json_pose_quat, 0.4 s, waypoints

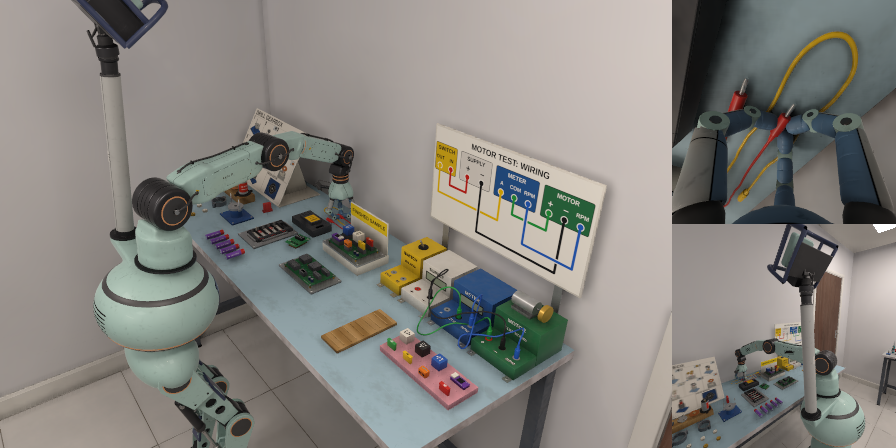R 667 162 0, 0 0 -100, 100 4 0, 9, tips 0 -16 133, 9 6 131, -9 7 131. Base. Camera -390 -1388 998, 49 73 -48, 83 -56 -2
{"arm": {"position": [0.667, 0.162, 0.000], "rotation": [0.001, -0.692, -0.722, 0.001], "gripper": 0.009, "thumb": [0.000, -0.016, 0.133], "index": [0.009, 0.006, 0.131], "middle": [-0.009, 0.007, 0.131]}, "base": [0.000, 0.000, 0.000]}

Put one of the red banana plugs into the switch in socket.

{"arm": {"position": [0.667, 0.153, 0.028], "rotation": [-0.026, -0.691, -0.721, -0.040], "gripper": 0.000, "thumb": [0.000, -0.009, 0.130], "index": [0.004, 0.002, 0.128], "middle": [-0.004, 0.003, 0.127]}}
